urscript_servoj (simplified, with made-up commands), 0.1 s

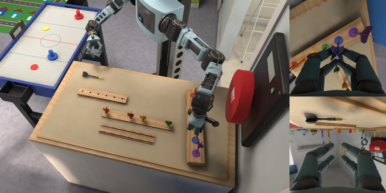R joints 7 45 -25 117 -76 39 30, 452 -51 121, 33 92 -19, -94 34 0, 15, tips 18 -16 131, 19 16 131, -19 16 131, -19 -16 131. L joints 109 101 -93 70 77 -105 170, 274 702 166, -7 5 -100, 92 39 -4, 0, tips 18 7 128, 19 -8 129, -19 -4 130, -19 4 130. Torso joints 643. Base. Camera 753 1015 1142, -31 -50 -81, -85 53 0
right: servoj([0.1308, 0.7829, -0.4405, 2.0423, -1.3235, 0.6751, 0.5171])
right: rq_move(220)
right: set_thumb([0.018, -0.016, 0.131])
right: set_index([0.019, 0.016, 0.131])
right: set_middle([-0.019, 0.016, 0.131])
right: set_ring([-0.019, -0.016, 0.131])
left: servoj([1.8988, 1.7580, -1.6263, 1.2232, 1.3409, -1.8277, 2.9698])
left: rq_move(255)
left: set_thumb([0.018, 0.007, 0.128])
left: set_index([0.019, -0.008, 0.129])
left: set_middle([-0.019, -0.004, 0.130])
left: set_ring([-0.019, 0.004, 0.130])
set_torso([0.643])
set_base([0.000, 0.000, 0.0000])

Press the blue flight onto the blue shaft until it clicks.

right: set_middle([-0.019, 0.016, 0.132])
left: servoj([1.8796, 1.7684, -1.6622, 1.2318, 1.3633, -1.7782, 2.9790])
left: set_thumb([0.018, -0.022, 0.108])
left: set_index([0.019, 0.034, 0.091])
left: set_middle([-0.019, 0.036, 0.089])
left: set_ring([-0.019, -0.036, 0.089])
